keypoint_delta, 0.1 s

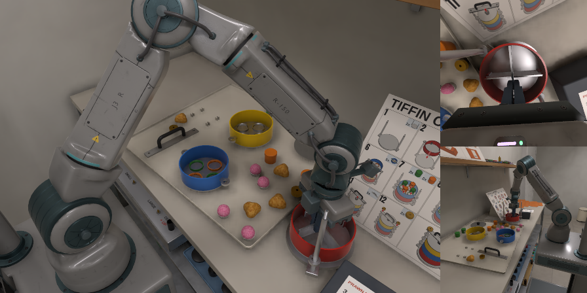R 179 599 440, -2 100 4, 38 5 -93, 2. Base. Camera 668, -3 64 77, 100 5 0

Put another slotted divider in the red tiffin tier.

R498503506505501485502499493 B500500500
